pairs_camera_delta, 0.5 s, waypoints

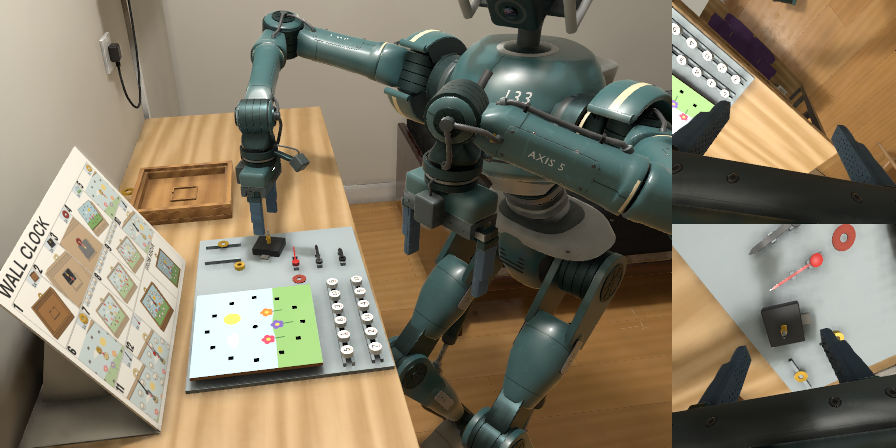R -138 -13 1197, 2 86 51, -19 51 -84, 76. L 140 52 795, 2 85 52, 61 40 -68, 110. Base. Camera 690, -3 -85 -52

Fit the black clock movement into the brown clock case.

R: position x=+0 y=+0 z=+1 rotation rx=+0.1 ry=+0.9 rz=+0.4 | L: position x=+0 y=+0 z=+0 | base forward=+0 left=+0 turn_left=+0.0
